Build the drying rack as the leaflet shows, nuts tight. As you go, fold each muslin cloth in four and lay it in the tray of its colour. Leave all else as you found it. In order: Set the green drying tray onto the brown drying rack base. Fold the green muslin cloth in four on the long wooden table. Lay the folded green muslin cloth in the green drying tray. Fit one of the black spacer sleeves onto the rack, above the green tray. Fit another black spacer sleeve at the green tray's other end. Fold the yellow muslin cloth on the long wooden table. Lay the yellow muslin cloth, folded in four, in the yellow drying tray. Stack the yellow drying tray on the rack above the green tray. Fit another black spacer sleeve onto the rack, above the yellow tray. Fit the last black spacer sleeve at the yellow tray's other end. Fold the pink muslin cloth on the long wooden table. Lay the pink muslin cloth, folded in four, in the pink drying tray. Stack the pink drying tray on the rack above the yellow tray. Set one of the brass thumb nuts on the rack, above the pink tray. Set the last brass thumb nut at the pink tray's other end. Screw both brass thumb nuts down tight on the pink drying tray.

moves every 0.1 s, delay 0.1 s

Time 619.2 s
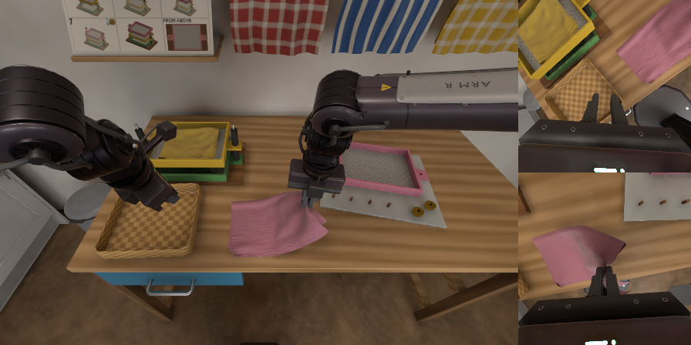C547 R530616331499600503599502485005e592525294 L452600325509593536572519434020e381531267 E500547

R490470496502507500500e491478493
R492474496501509500500e490479493
R494478496501512500500e492484494
R495481496501513501500e494487494
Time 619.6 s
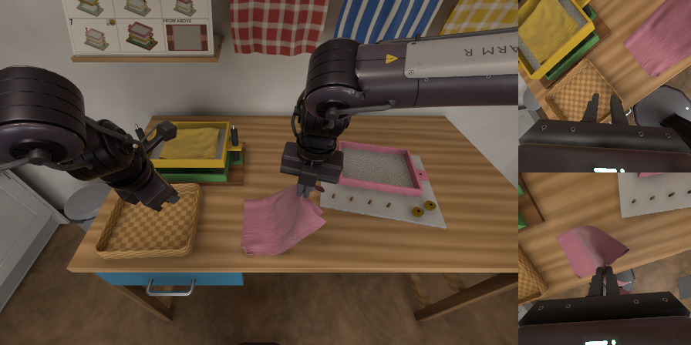C547 R525603329500600505596501471005e588514290 L452600325509593537572519434020e381531267 E500547

R496482497501513501500e494486493
R496483497501513501500e495489494
R496484496501513501500e496493496
R496483496501513501500e495490494
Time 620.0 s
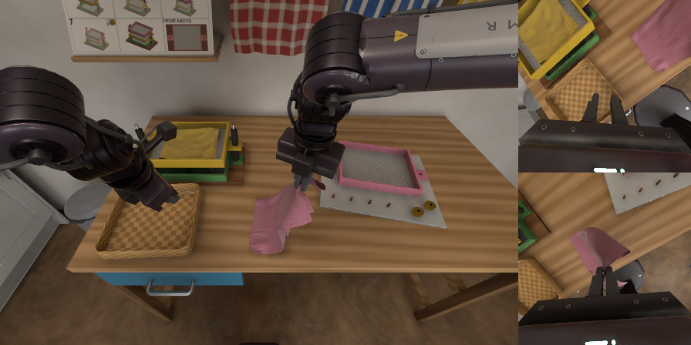C547 R523596328500600507589503454005e586508287 L452600325509593536572519434020e381531267 E500547

R497483496501513501500e494487492
R497483496501513501500e494489493
R496483496501513501500e493489493
R496483497501513501500e492487492
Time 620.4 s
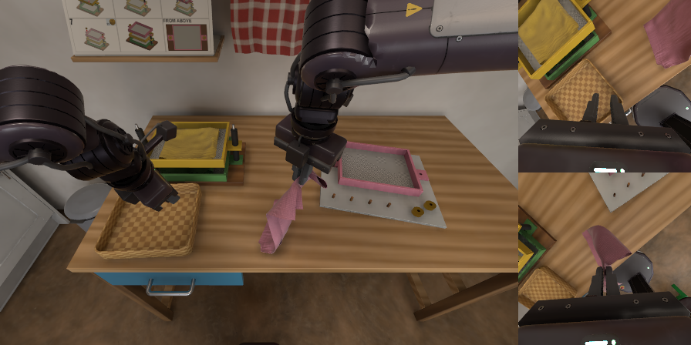C547 R521588327500600508576505435005e585504284 L452600325509593537572519434020e381531267 E500547

R497484497501513501500e493490493
R496484496501513501500e495493495
R496484496501513501500e493492494
R498486496501513501500e493490492
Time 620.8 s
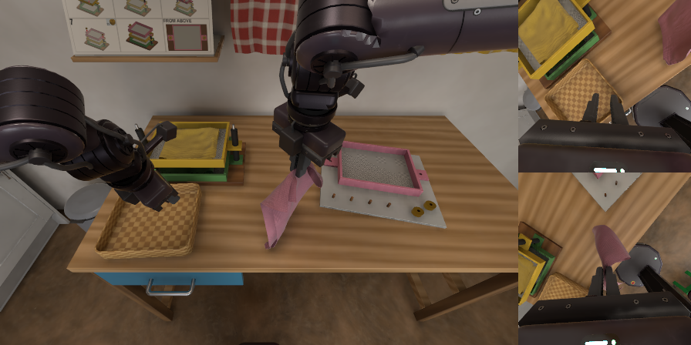C547 R519581326501600510562507422005e582499280 L452600325509593536572519434020e381531267 E500547

R499489497501513501500e495493494
R499491497501513501500
R500491497501513501500
R500492497501513501500
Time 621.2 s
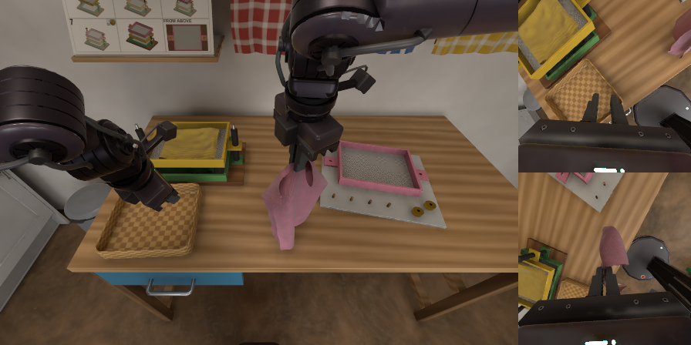C547 R518576325501599511545509411005e581496277 L452600325509593537572519434020e381531267 E500547

R500492497501513502500e496495495
R499492497500513502500e494492492
R499491497501513501500e495494495
R500492497501513501500e497498498
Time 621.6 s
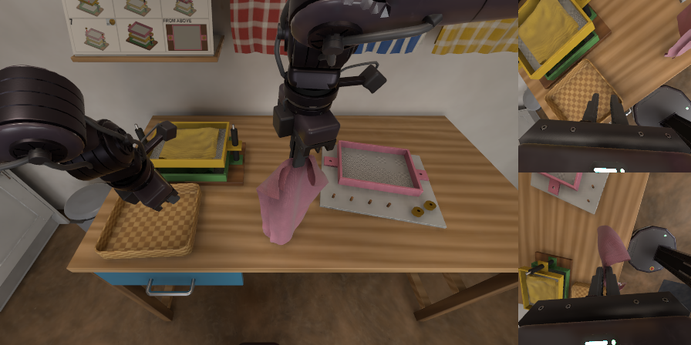C547 R517573324502599511526511404005e580494275 L452600325509593537572519434020e381531267 E500547

R500492497501513501500
R500492497501513501500
R499492497501513502500e496495496
R500492497500513502500e494492492
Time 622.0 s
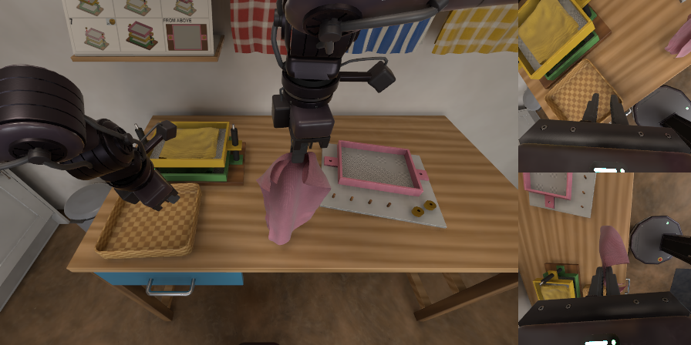C547 R517569323502599513506513401005e579493273 L452600325509593537572519434020e381531267 E500547

R500491497500512501500
R500492497501512501500
R500493498501511501500
R500495498501508501500
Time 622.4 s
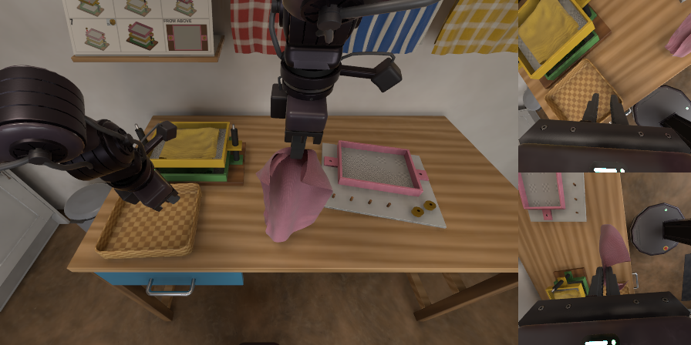C547 R516566323503599513489513402005e578490271 L452600325509593537572519434020e381531267 E500547

R500496498501506501500
R501497498
R501498498500501500500
hold
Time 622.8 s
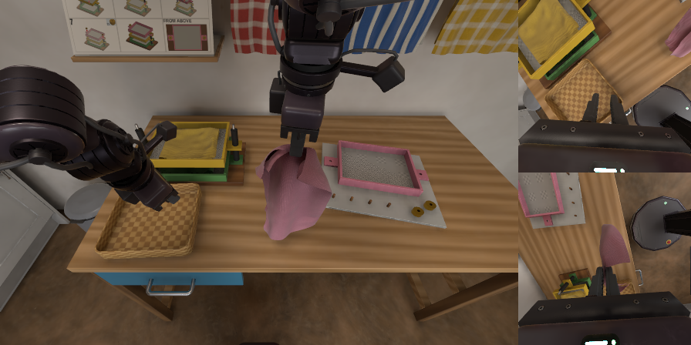C547 R516565322503599514479514403005e578490271 L452600325509593536572519434020e381531267 E500547

R501500499
hold
hold
hold
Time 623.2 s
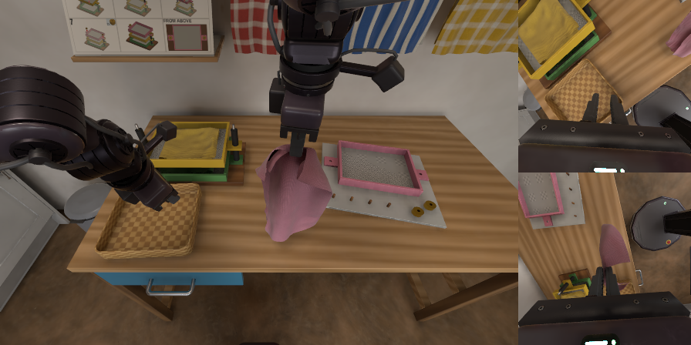C547 R516565322503599513479514403005e577490271 L452600325509593537572519434020e381531267 E500547

R502500499
hold
hold
hold
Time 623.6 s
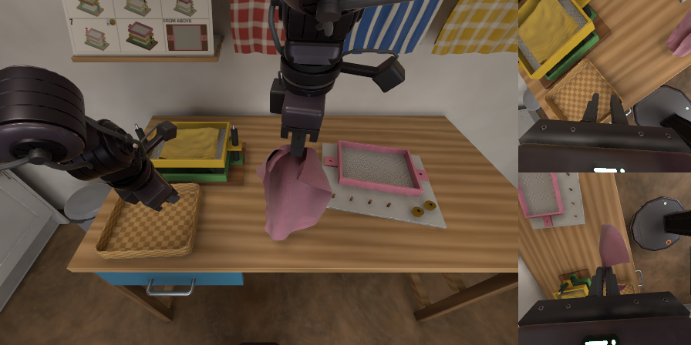C547 R516565322503599513479514403005e578490271 L452600325509593537572519434020e381531267 E500547

hold
hold
hold
hold
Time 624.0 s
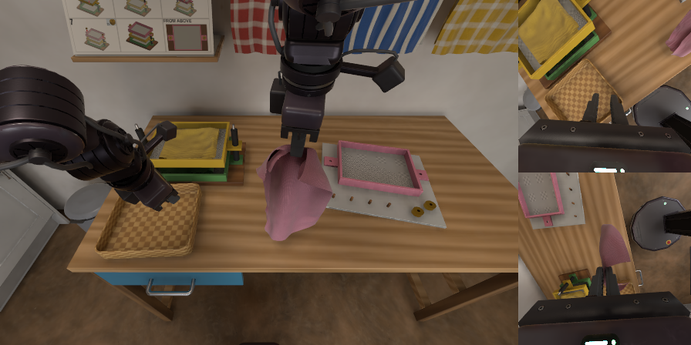C547 R516565322503599513479514403005e578490271 L452600325509593537572519434020e381531267 E500547

hold
hold
B501498500
B503493500
B507483500
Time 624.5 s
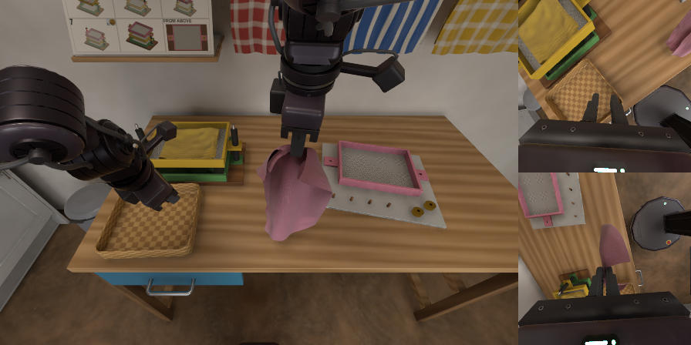C547 R516565322503599513479514403005e578490271 L452600325509593537572519434020e381531267 E500547

B512473500
B516464500
B520456500
R502500499 B522449501
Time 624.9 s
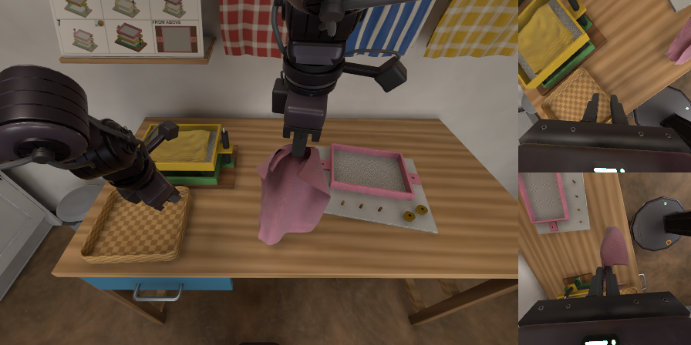C547 R517565323504599514479514403005e582491273 L453600326509593537572519434020e385530270 E500547

B524445501
B525442500
B527440500
B527440500
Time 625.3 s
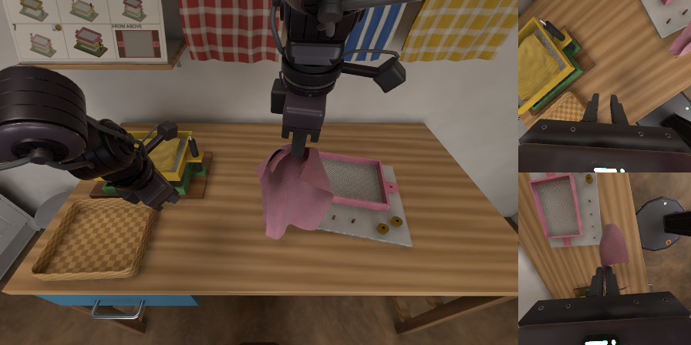C547 R517565322503599513479514403005e578490271 L452600325509593537572519434020e381531268 E500547

B526442500
B524445500
B522450501
B519456501
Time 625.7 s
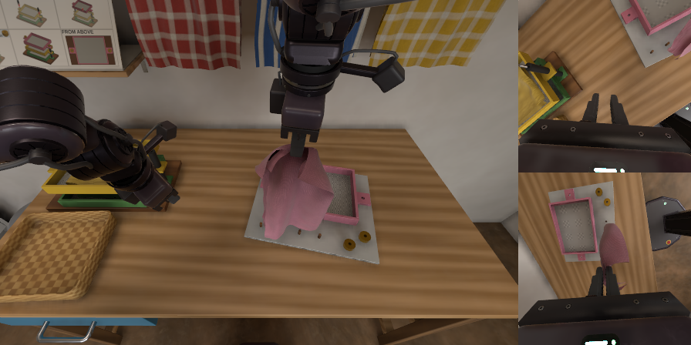C547 R516565322503599513479514403005e577490270 L452600325509593536572519434020e380531267 E500547

B516464500
B512472500
B508481500
B504491500
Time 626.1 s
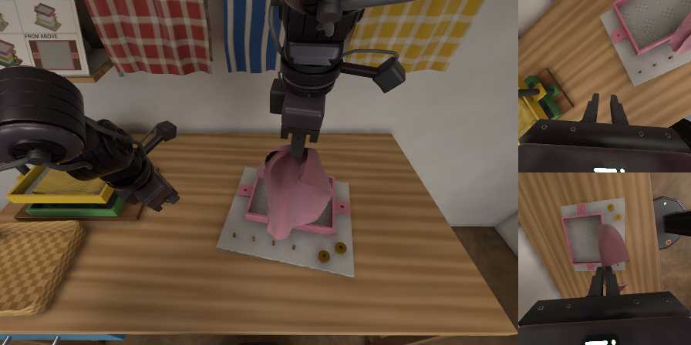C547 R516565322503599513479514403005e577490270 L452600325508593536572519434020e380531267 E500547

hold
hold
hold
hold
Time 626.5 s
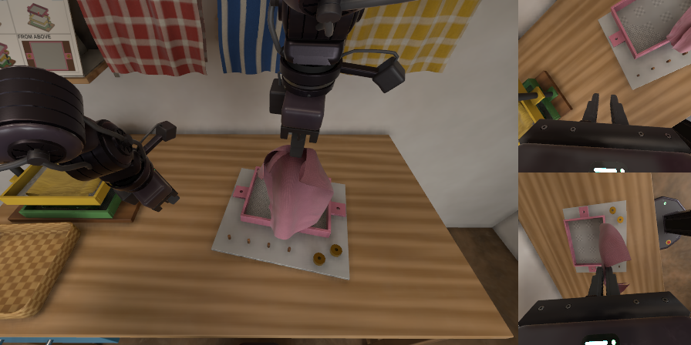C547 R516565322503599513479514403005e577490270 L452600325509593537572519434020e380531267 E500547

hold
hold
hold
hold
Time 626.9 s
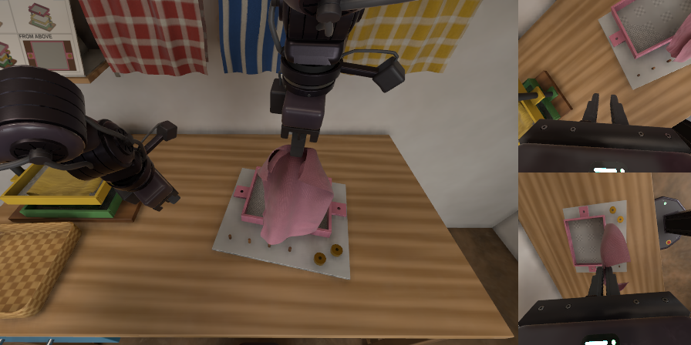C547 R516565322503599513479514403005e578490271 L452600325509593536572519434020e381531267 E500547

hold
hold
hold
hold
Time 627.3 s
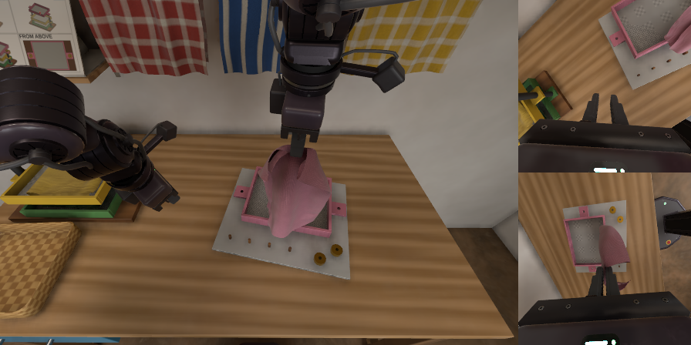C547 R516565322503599513479514403005e578490271 L452600325509593537572519434020e381531267 E500547

hold
hold
hold
hold
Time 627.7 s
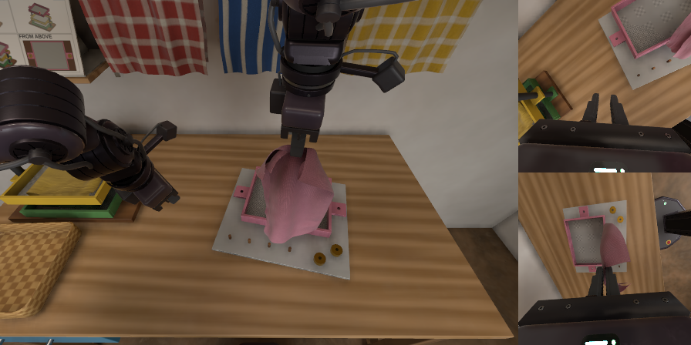C547 R516565322503599513479514403005e578490271 L452600325509593537572519434020e381531267 E500547

hold
hold
hold
hold
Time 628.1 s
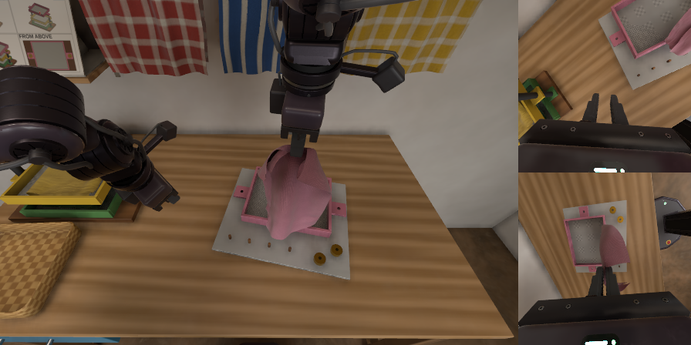C547 R516565322503599513479514403005e578490271 L452600325509593537572519434020e381531267 E500547

hold
hold
hold
hold
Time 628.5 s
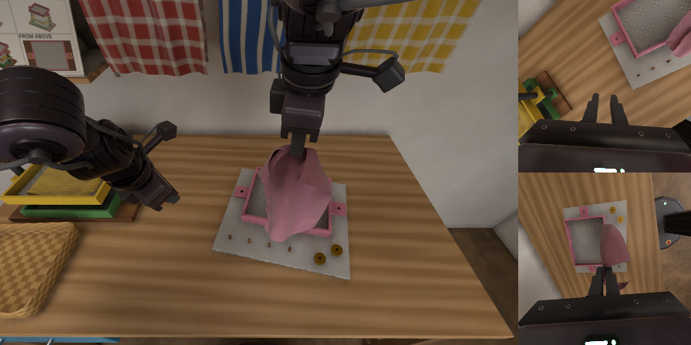C547 R516565322503599513479514403005e578490271 L452600325509593537572519434020e381531267 E500547

hold
hold
hold
hold
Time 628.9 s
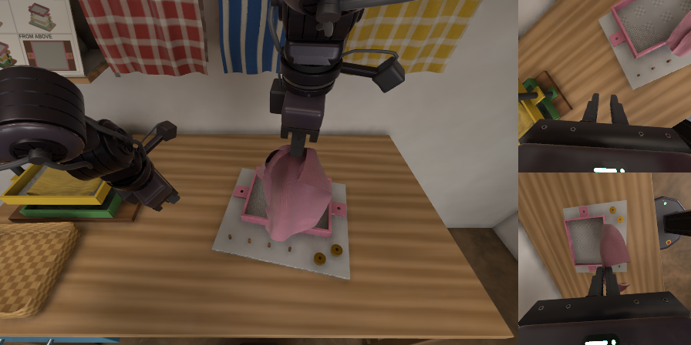C547 R516565322503599513479514403005e578490271 L452600325509593537572519434020e381531267 E500547

hold
hold
hold
hold
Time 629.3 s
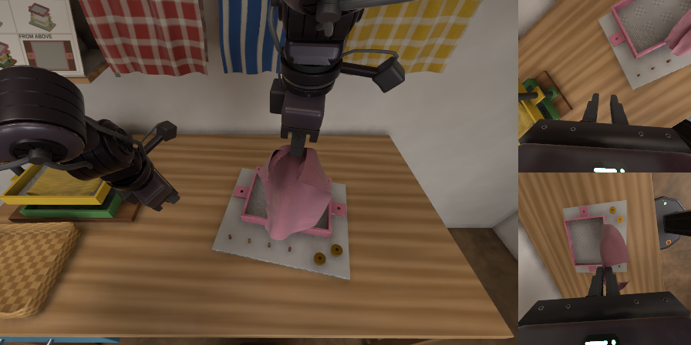C547 R516565322503599513479514403005e578490271 L452600325509593537572519434020e381531267 E500547

hold
hold
hold
hold
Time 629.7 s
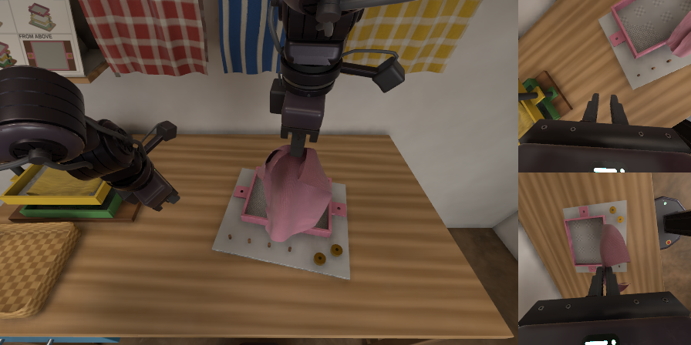C547 R516565322503599513479514403005e578490271 L452600325509593537572519434020e381531267 E500547

R498501498 L502500501
R495502496 L502500502501499499500
R492503494 L503501504501499498500
R489503493 L503501505501499497500
